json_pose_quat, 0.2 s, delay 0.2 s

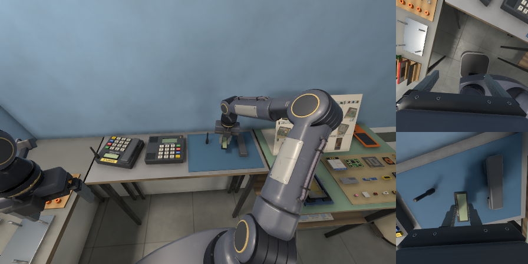R 501 -347 78, 0 0 -100, -47 -88 0, 29. L 299 231 290, 0 0 -100, 0 -100 0, 110. Base. Camera 47 -29 703, 65 -25 -72, -35 -94 0
{"right": {"position": [0.501, -0.347, 0.078], "rotation": [0.002, -0.970, 0.242, 0.000], "gripper": 0.029}, "left": {"position": [0.299, 0.231, 0.290], "rotation": [0.001, -1.000, 0.000, 0.001], "gripper": 0.110}, "base": [0.000, 0.000, 0.000]}

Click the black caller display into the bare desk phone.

{"right": {"position": [0.554, -0.251, 0.151], "rotation": [0.002, -0.997, -0.078, 0.001], "gripper": 0.000}}
